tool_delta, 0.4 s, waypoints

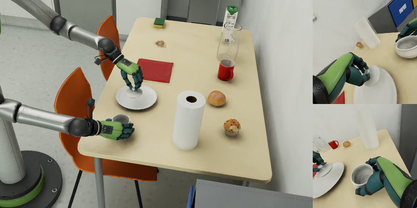R -97 979 1036, 24 56 79, 96 1 -29, 79, tips 15 1 125, 22 93 126, 4 96 125, -12 91 121, -27 93 108. L -53 918 1219, 24 96 -13, -84 28 47, 11, tips 15 -34 124, 21 -62 126, 4 -57 125, -12 -54 122, -28 -56 109. Camera 1024, 4 64 77, 100 -6 0

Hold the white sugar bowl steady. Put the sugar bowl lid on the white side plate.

R500500500500500500485t500519500i499491501m500493500r501496500l500500500 L458524542499499494489t502482494i499513496m500504498r500500500l500500500
